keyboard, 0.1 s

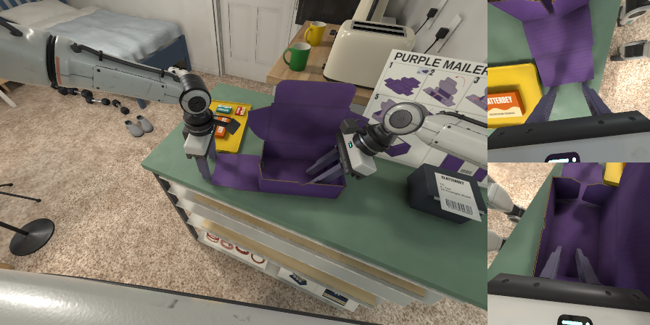R 204 480 321, -45 89 5, 11 0 99, 35. L -105 484 369, -1 100 6, -16 6 -99, 65. Base. Head 8 52. Camera 498, 0 79 62, 100 0 0

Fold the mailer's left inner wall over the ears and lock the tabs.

L> r1 s1 q1 x1
